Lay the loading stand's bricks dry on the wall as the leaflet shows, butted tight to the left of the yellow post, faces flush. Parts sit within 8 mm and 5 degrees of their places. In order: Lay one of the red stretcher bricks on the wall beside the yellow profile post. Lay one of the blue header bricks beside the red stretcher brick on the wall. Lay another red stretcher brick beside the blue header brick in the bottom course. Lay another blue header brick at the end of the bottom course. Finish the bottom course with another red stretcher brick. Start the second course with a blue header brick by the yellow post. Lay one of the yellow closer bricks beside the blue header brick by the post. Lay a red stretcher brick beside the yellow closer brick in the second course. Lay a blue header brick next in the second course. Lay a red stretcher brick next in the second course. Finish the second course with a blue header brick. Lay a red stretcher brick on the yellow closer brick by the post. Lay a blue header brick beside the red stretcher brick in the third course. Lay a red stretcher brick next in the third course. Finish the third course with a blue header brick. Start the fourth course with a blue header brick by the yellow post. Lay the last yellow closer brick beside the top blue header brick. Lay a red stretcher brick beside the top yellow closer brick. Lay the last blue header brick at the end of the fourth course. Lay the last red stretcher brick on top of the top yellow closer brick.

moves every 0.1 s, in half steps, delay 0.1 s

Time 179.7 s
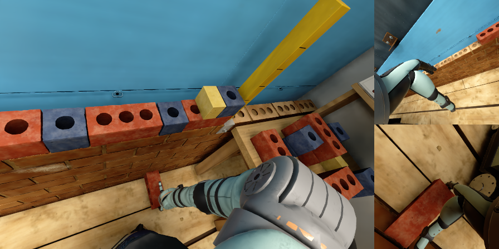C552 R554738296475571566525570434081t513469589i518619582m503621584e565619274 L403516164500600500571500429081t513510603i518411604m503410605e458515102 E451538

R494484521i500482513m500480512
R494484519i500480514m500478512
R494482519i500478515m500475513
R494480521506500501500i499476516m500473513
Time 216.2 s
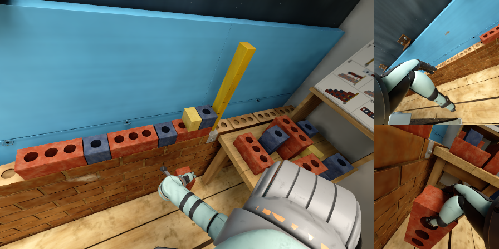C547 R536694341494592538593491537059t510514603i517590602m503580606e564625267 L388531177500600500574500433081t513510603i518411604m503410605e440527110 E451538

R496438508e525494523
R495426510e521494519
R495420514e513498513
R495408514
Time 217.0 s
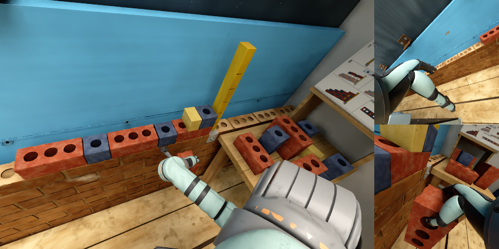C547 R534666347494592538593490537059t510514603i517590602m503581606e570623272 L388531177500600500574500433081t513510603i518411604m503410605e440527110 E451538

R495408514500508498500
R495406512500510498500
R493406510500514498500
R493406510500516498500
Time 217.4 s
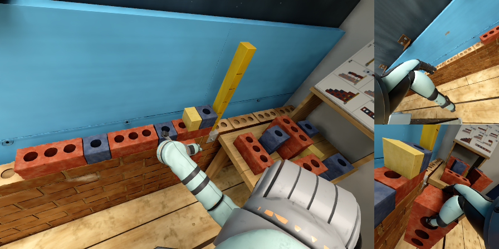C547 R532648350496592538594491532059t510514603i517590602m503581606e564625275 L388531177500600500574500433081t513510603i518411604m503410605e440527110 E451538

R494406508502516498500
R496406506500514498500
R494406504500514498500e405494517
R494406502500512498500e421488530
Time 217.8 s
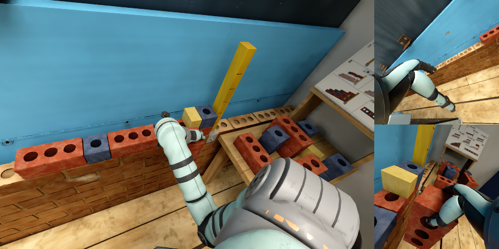C547 R531630353501592539597491521059t510514603i517590602m503581606e543626275 L388531177500600500574500433081t513510603i518411604m503410605e440527110 E451538

R494406504500510498500e420486534
R492410506
R488410509e426476542
R483418515e438474543
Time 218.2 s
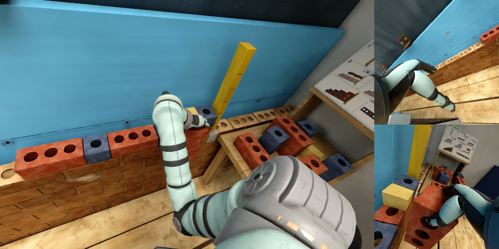C547 R529613354504592539599490514059t510514603i517590602m503581606e526623281 L388531177500600500574500433081t513510603i518411604m503410605e440527110 E451538

R481430523500498500500e436470537
R476448533498492500500e452474537
R470462546498484498500e470480538
R469472554500478500500e484484535
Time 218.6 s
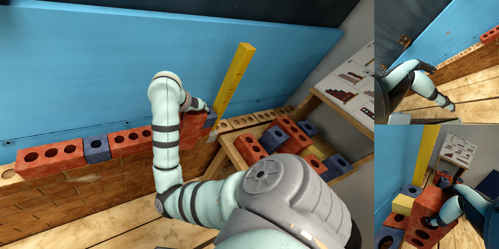C547 R523600362502592538598490518059t510514603i517590602m503581606e514616292 L388531177500600500574500433081t513510603i518411604m503410605e440528110 E451538

R471480558502476500500e492486530
R473484557502478500500e496486530
R477488555502484500500e506488536
R482492545502490500500e516492533
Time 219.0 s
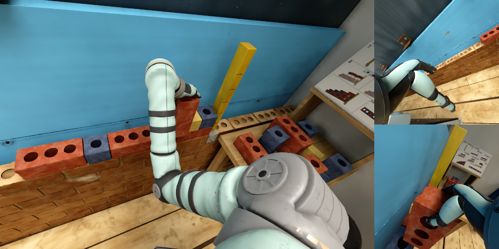C547 R517599373497592538594490532059t510514603i517590602m503581606e513613297 L389531177500600500574500433081t513510603i518411604m503410605e441527109 E451538

R490496531e515494525
R495496516e511498513
R498494504500498502500e506500504
R500490496e502500500
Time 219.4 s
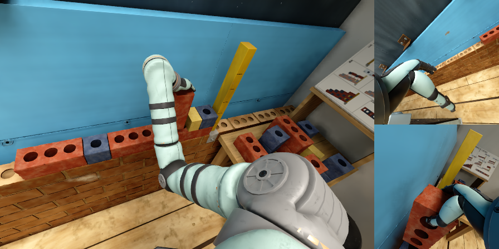C547 R514602381495592538593490536059t511514603i517590602m503581606e517612303 L389531177500600500574500433081t513510603i518411604m503410605e441527109 E451538

Re498500500
hold
hold
hold
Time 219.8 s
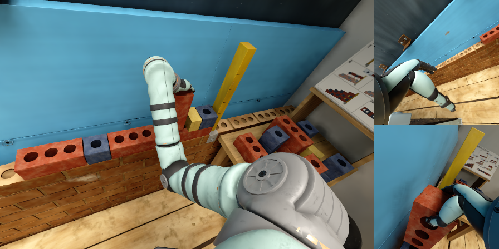C547 R513603382494592538592490537059t510514603i517590602m503581606e518612303 L389531177500600500574500433081t513510603i518411604m503410605e441527109 E451538

hold
R500482494e490498501
R500480494e488496499
Re490496499
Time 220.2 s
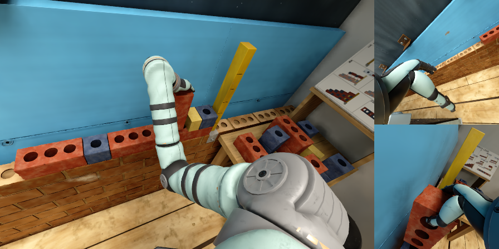C547 R513602382494592538592490537059t510514603i517590602m503581606e518612303 L389531177500600500574500433081t513510603i518411604m503410605e441527109 E451538

hold
hold
R502484494500500498500
R501488490502500498500
R499494486504502498500
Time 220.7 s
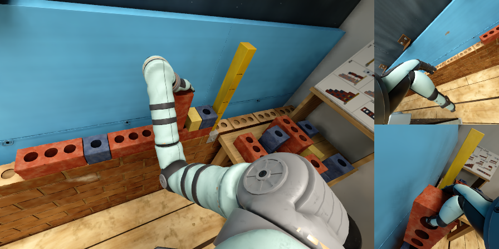C547 R513602382495592538592490537059t510514603i517590602m503581606e517612303 L389531177500600500574500433081t513510603i518411604m503410605e441527109 E451538

R499500484506502496500
R499500484506500496500
R499500486506500496500
R499498486
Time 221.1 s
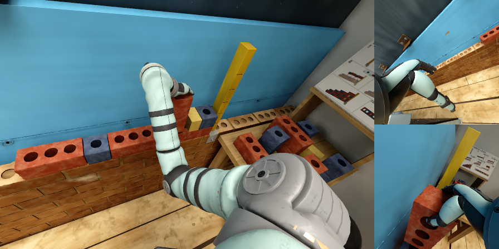C547 R513605380497591542592486536059t510514603i517590602m503581606e520615300 L389531177500600500574500433081t513510603i518411604m503410605e441527109 E451538

R499496490502500498500
R502496492
R502494494
R502492496
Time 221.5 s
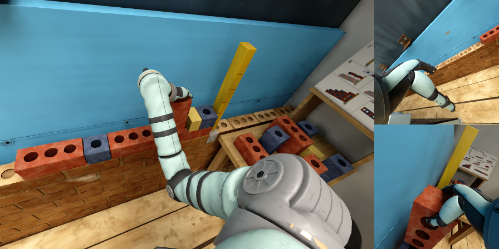C547 R513608378498590544592484536059t510514603i517590602m503581606e523616298 L389531177500600500574500433081t513510603i518411604m503410605e441527109 E451538

R502490496
R502492494
R502494496
R500504500500500500500t504530492i500484504m500494501
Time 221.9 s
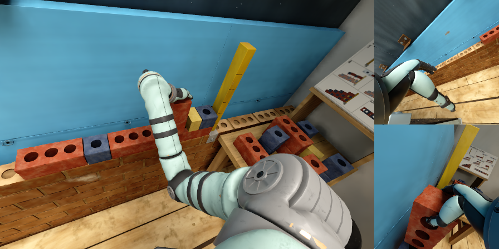C547 R513608379498590544592484535059t510514603i517590602m503581606e523617299 L388531177500600500574500433081t513510603i518411604m503410605e441527110 E451538

R500504500t501510499i500495502m500498500
Rt500499500i499500500m500501500
Rt500499500i500500499m500501500
Rt501499500i500501499m500502500
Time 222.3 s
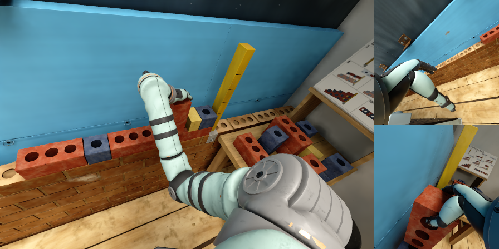C547 R513609379498590545592484535063t509512603i517592601m503582606e524617300 L388531177500600500574500433081t513510603i518411604m503410605e440528111 E451538

Rt501499500i501501499m500502500
Rt501494500i501507496m500505500
Rt502482500i501516490m500512497
Rt502476498i501516489m501518492
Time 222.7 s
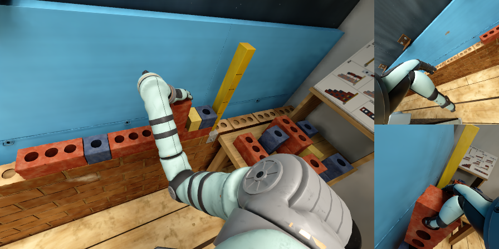C547 R513609379498590544592484535069t510509603i517595599m503586605e524617299 L388531177500600500574500433081t513510603i518411604m503410605e440527111 E451538

Rt502480497i500510494m501518490
Rt501487496m500507495
Rt501494497m500498501
Rm500494504
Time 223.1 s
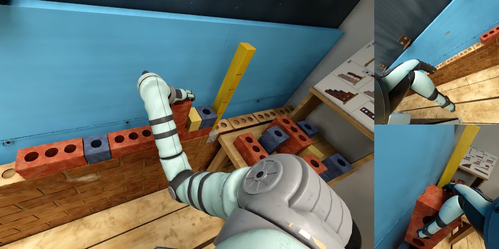C547 R513609379498590544592484536081t512485601i518610590m504605597e524617299 L388531177500600500574500433081t513510603i518411604m503410605e440527110 E451538

Rm500494504
Rt501500500m500496502
Ri500498501
Rt501500500i500497502
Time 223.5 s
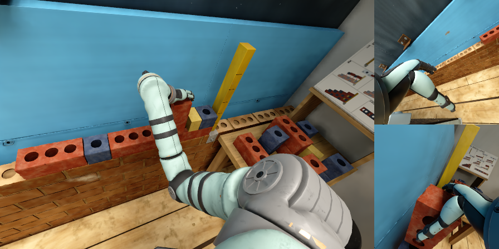C547 R513609379498590544592484536081t513482599i517610590m504597601e524617299 L388531177500600500574500433081t513510603i518411604m503410605e440527110 E451538

Rt501500500i500496503
Ri500496504
Ri500495504
Ri500495504
Ri500495503
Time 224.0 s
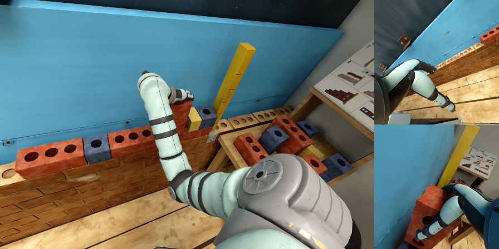C547 R513609379498590544592484536081t514483600i517605595m504597601e524617299 L388531177500600500574500433081t513510603i518411604m503410605e440527110 E451538

Ri500496503
Ri501496503
Rt499500500i501496503
Rt498500500i500496502
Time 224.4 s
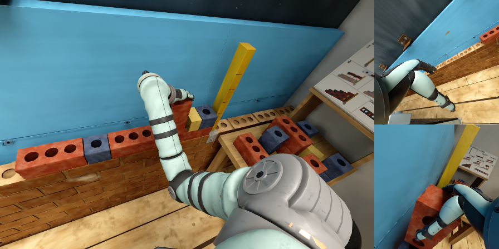C547 R513609379498590544592484535081t514483600i518599599m504597601e524617299 L388531177500600500574500433081t513510603i518411604m503410605e440527110 E451538

R502498500i500496502
hold
Ri500497501
hold
Ri500497501
R502496500t500497498i500501499m500503498
R502490498i500502499
R504480494
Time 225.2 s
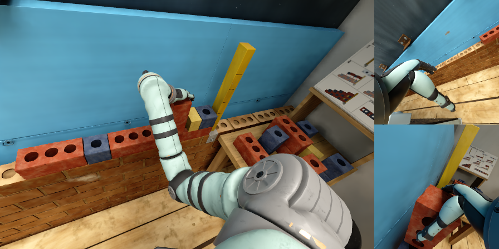C547 R513609379498590544592484536081t512481599i518596600m504598600e524617299 L388531177500600500574500433081t513510603i518411604m503410605e440527111 E451538

R505460486i500502499
R503444478502500502500
R494438462510500505500
R481438445516500509500
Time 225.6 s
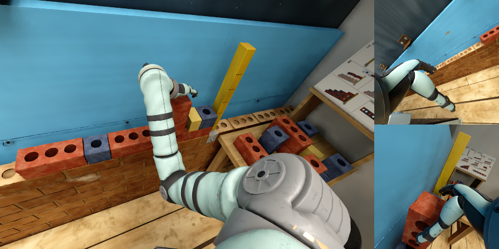C547 R513600375496589546592485536081t512480598i518599599m504600599e518615298 L388531177500600500574500433081t513510603i518411604m503410605e440527110 E451538

R470444431519500511500e468502462
R464452426521500513500e488508469
R469462434519500511500e499508476
R473472445512500509500e499504482
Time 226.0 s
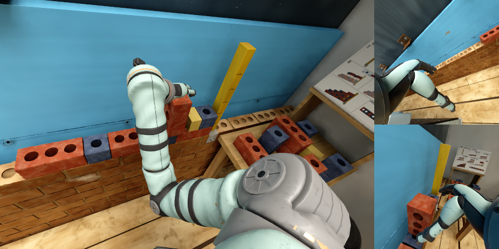C547 R507588360488580558593489534081t512480598i518599598m504600599e512616290 L388531177500600500574500433081t513510603i518411604m503410605e441527111 E451538

R482480463508500508500e499502490
R489488479506500504500e500502494
R495494490e498500498
hold
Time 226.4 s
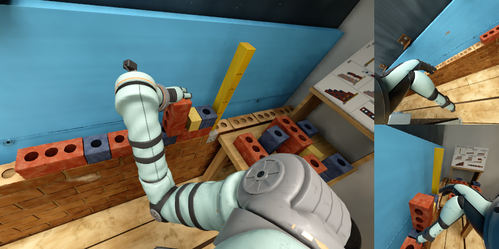C547 R503584353484576563594491534081t512480598i518599598m504600599e512617287 L388531177500600500574500433081t513510603i518411604m503410605e440527111 E451538

hold
hold
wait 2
R502502502
hold
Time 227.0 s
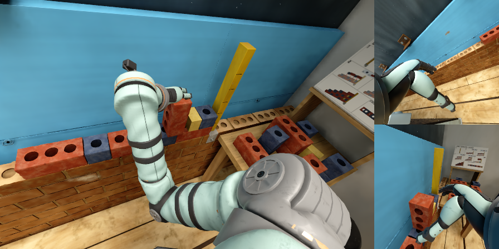C547 R503584353484576563594491534081t512480598i518599598m504600599e512617287 L388531177500600500574500433081t513510603i518411604m503410605e441527111 E451538

hold
R504498500
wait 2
R502496500500500502500
R500494502502502508500
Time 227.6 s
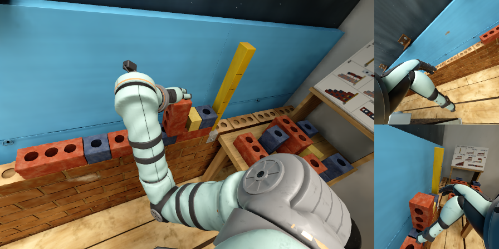C547 R503585353484576563594491534081t512480598i518599598m504600599e513617287 L388531177500600500574500433081t513510603i518411604m503410605e441527111 E451538

R496492504507502516500
R494486506511504523500e492496502
R497480510514506529500e488494501
R509476518519506525500e503498510
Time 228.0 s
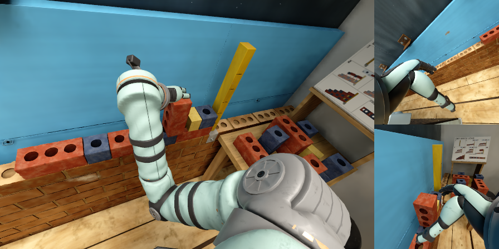C547 R501582354476570567595503531081t512480598i518599598m504600599e512616288 L388531177500600500574500433081t513510603i518411604m503410605e440527111 E451538

R538472532524504505500e533510520
R566470543527500475500e566518529
R578464546530494452500e590522531
R578454546531490436500e608520533
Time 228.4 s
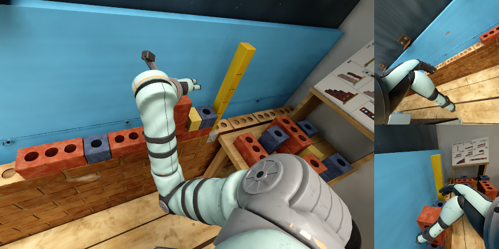C547 R510576363479557579595492530081t512480598i518599598m504600599e518618292 L388531177500600500574500433081t513510603i518411604m503410605e441527111 E451538

R566440545534486428500e622512530
R548430538538480422500e636502527
R529426529542474418500e645492521
R513428519546472422500e645482511
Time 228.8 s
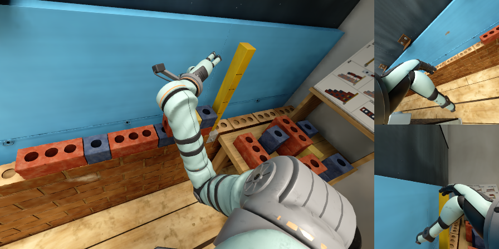C547 R522562373495538592571436530081t512480598i518599598m504600599e543620300 L388531177500600500574500433081t513510603i518411604m503410605e440527110 E451538

R507434512551470441500e636472497
R510442505554466465500e621470484
R508454500551456483500e605470475
R502470494540446492500e591470469
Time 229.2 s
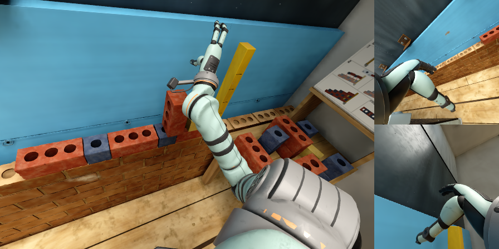C547 R523547375481503598537408510081t512480598i518599598m504600599e571615301 L388531177500600500574500433081t513510603i518411604m503410605e440527110 E451538

R495488488524438491500e582466468
R489506485509432486500e578462468
R487524483493432482500
R491540482477434479500
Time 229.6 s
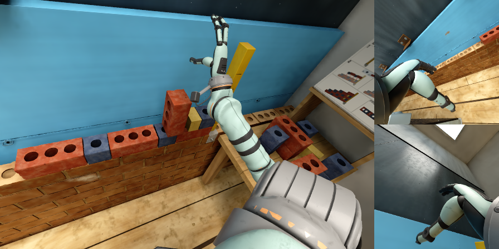C547 R520546372437494577525404512081t512480598i518599598m504600599e590607296 L388531177500600500574500433081t513510603i518411604m503410605e440527111 E451538

R499552482463438476500
R507562482453446474500e557448475
R517566479445456475500e551448477
R527566481437466475500e545448480
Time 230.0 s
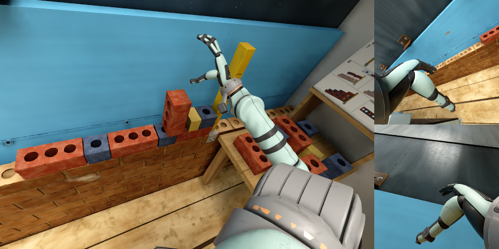C547 R519560367412526540494411545081t512480598i518599598m504600599e604597290 L388531177500600500574500433081t513510603i518411604m503410605e440527111 E451538

R533564482435478475500e539448484
R539558482437486475500e535448486
R543550482441494475500e529452488
R545544484447500477500e524456491
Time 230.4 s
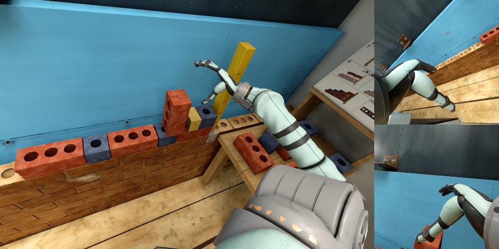C547 R527575362417555506469445578081t512480598i518599598m504600599e613586287 L388531177500600500574500433081t513510603i518411604m503410605e440527111 E451538

R543536486453504480500e520460493
R539528488461508482500e516466495
R534520490469508484500e512472497
R528514493475506487500e508480500
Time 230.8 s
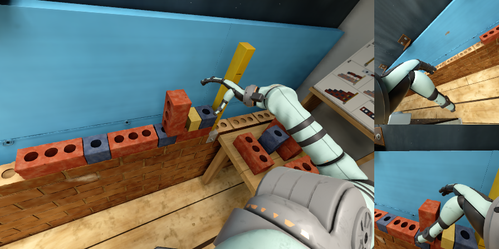C547 R536584359427567489467479592081t512480598i518599598m504600599e617578285 L388531177500600500574500433081t513510603i518411604m503410605e440527111 E451538

R520508495484504493500e506484500
R510504497492504496500e504490500
R504498498498502498500e500500500
hold
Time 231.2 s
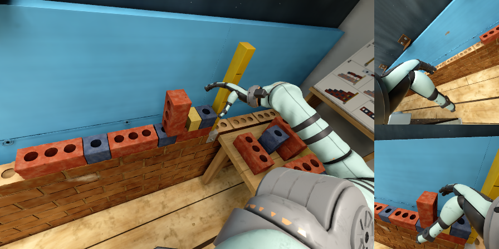C547 R540586358430570484469491595081t512480598i518599598m504600599e619574284 L388531177500600500574500433081t513510603i518411604m503410605e440527111 E451538

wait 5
R500496498
hold
hold
R496500506
R489500517502500498500
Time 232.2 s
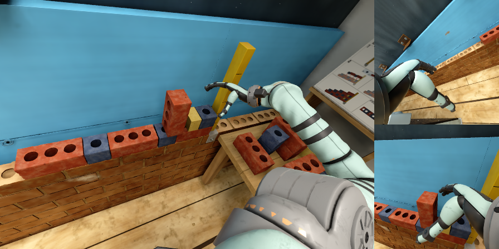C547 R539586359430570484469490595081t512480598i518599598m504600599e618575284 L388531177500600500574500433081t513510603i518411604m503410605e440527111 E451538

R480504535502500496500
R473508551504500494500
R465514568503500490500
R460520574503500490500
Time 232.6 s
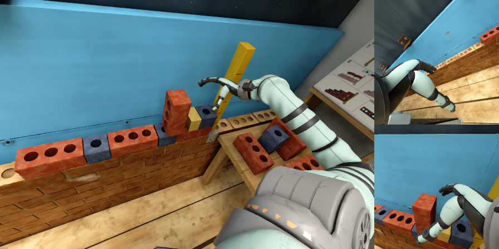C547 R534588368433573485468490594081t512480598i518599598m504600599e616574293 L388531177500600500574500433081t513510603i518411604m503410605e440527111 E451538

R461524564506500492500
R468526548506502492500
R477522525504502494500
R484514507
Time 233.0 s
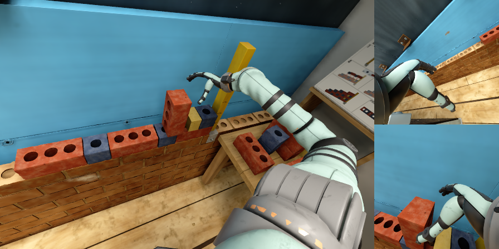C547 R525594380438577487467489594081t512480598i518599598m504600599e609572307 L388531177500600500574500433081t513510603i518411604m503410605e440527110 E451538

R492506500
hold
hold
R502498498
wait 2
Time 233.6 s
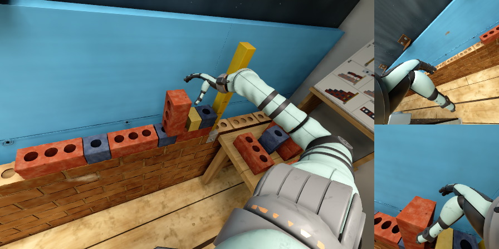C547 R524596381438578488467489594081t512480598i518599598m504600599e607572309 L388531177500600500574500433081t513510603i518411604m503410605e440527110 E451538

R496506496500500498500
R492514494500502498500
R486522493
R480526491
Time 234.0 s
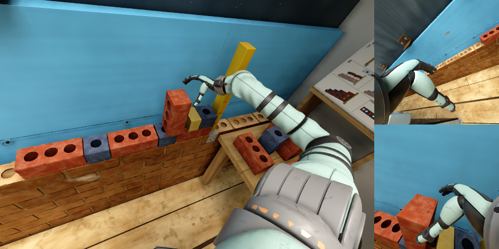C547 R522599380439578488468489594081t512480598i518599598m504600599e607573309 L388531177500600500574500433081t513510603i518411604m503410605e440527110 E451538

R480526491
R482524491
R484518491
R490512493
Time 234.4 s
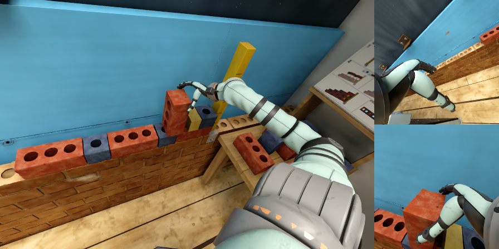C547 R518605378439578488468489594081t512480598i518599598m504600599e606576310 L388531177500600500574500433081t513510603i518411604m503410605e440527110 E451538

R494506496
R498502498
R500500498
hold
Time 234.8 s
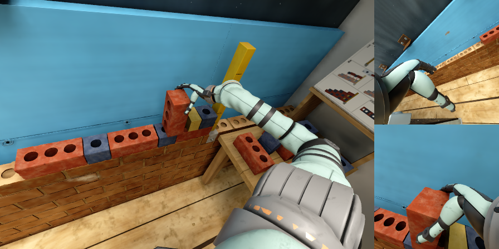C547 R516607377439578488468489594081t512480598i518599598m504600599e605577310 L388531177500600500574500433081t513510603i518411604m503410605e440527110 E451538

Rt500504503m500495503
hold
Rm500495503
Rm500495503
Rt501503501m500497502
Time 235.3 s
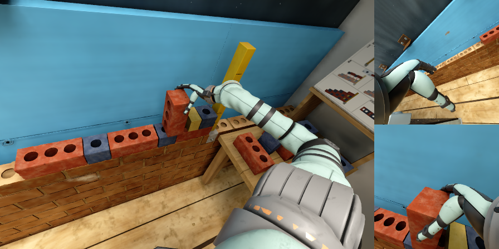C547 R516607377439578488468489594081t512483600i518599598m504595603e605577310 L388531177500600500574500433081t513510603i518411604m503410605e440527111 E451538

Rt500508504m500501500
Rt500506503m500501499
Rt500507502i500497502m500496501
Rt501519503i499487504m500488502
